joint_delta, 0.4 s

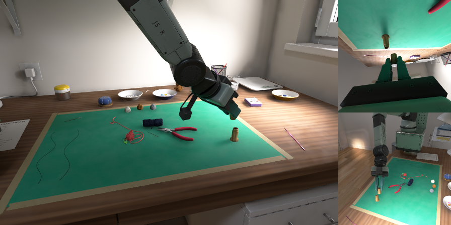R joints 20 72 29 79 -8 -8 -32, 718 2 88, 70 25 -67, -34 94 0, 18. Camera 411 -501 327, 22 89 -40, 97 -24 -1

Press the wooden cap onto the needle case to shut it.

R535527525503468474488482
